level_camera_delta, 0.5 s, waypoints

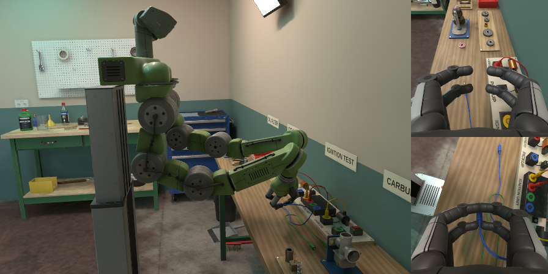R 261 489 1157, -1 83 56, 93 -20 32, 0, tips 18 -3 130, 18 5 131, -18 9 131, -18 -10 131. L 327 434 1430, -2 64 77, 100 1 2, 21, tips 18 19 131, 18 -19 131, -18 -19 131, -18 19 131. Base. Camera 585, -1 20 98, 100 3 0

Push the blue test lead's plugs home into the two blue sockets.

R532505470505497490500t500524477i500464462m500464464r500536463 L453589494500504500501t500501501i500500500m500500500r500500500 B500500500
